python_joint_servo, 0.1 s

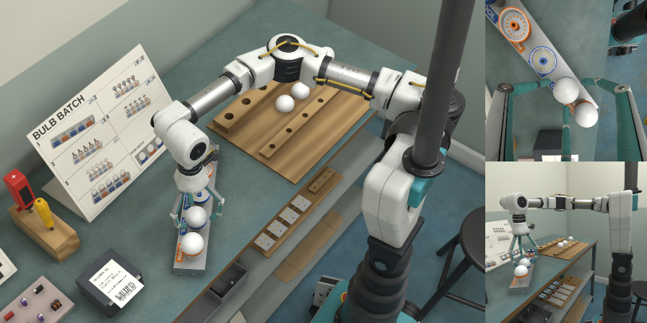R joints 98 -5 -91 74 -87 90 115, 460 220 93, 0 0 -100, -81 59 0, 71, tips 0 -42 199, 36 21 199, -36 21 199. Torso joints 296. Base. Camera -160 900 1488, 35 -50 -79, -82 -57 0
arm.servo_j([1.705, -0.091, -1.580, 1.290, -1.515, 1.573, 2.014])
arm.gripper.move(0.071)
arm.move_thumb(0.000, -0.042, 0.199)
arm.move_index(0.036, 0.021, 0.199)
arm.move_middle(-0.036, 0.021, 0.199)
torso.move(0.296)
base.move(0.000, 0.000, 0.000)

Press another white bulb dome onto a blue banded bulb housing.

arm.servo_j([1.709, -0.091, -1.577, 1.289, -1.512, 1.577, 2.013])
arm.gripper.move(0.073)
arm.move_thumb(0.000, -0.044, 0.199)
arm.move_index(0.037, 0.021, 0.199)
arm.move_middle(-0.037, 0.022, 0.199)
